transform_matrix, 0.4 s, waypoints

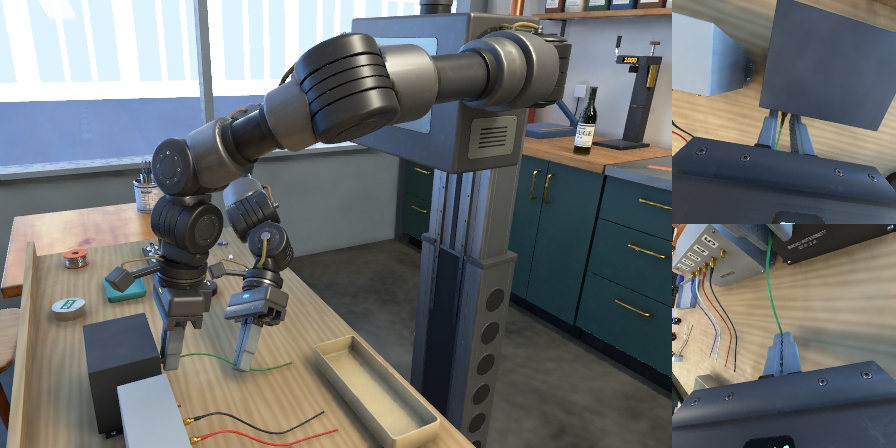R 530 152 26, 51 55 -66, 31 -83 -46, 1. L 639 150 74, 20 -1 -98, -4 -100 0, 17. Base. Camera 758 802 512, -49 -80 -34, -86 52 2
right matrix: 0.806 0.307 0.507 0.530 -0.029 -0.834 0.551 0.152 0.592 -0.459 -0.663 0.026; gripper: 0.001
left matrix: 0.979 -0.045 0.201 0.639 -0.044 -0.999 -0.009 0.150 0.201 0.000 -0.980 0.074; gripper: 0.017
base: 0.000 0.000 0.000

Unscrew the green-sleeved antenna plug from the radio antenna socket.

right matrix: 0.805 0.307 0.508 0.530 -0.030 -0.834 0.551 0.152 0.593 -0.459 -0.662 0.026; gripper: 0.000
left matrix: 0.978 -0.044 0.202 0.640 -0.043 -0.999 -0.009 0.150 0.202 0.000 -0.979 0.074; gripper: 0.000
